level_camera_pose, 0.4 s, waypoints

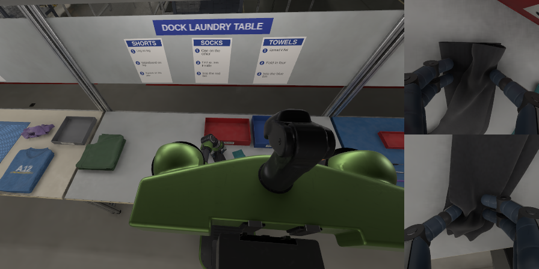R 18 1227 372, 0 100 0, 98 0 -21, 27, tips 0 -22 143, 12 21 145, -12 22 145. L 58 1227 639, 0 100 0, 96 0 26, 51, tips 0 35 146, 12 -33 147, -12 -33 147. Base. Camera 1248, -4 83 55, 100 5 0
R505807343500600500598500479027t500500500i500500500m500500500 L515807410500600500596500526051t500500500i500500500m500500500 B500500500

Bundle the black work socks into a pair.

R504803343500600500598500479029t500498502i500500502m500500501 L514803410500600500596500526051i500499500
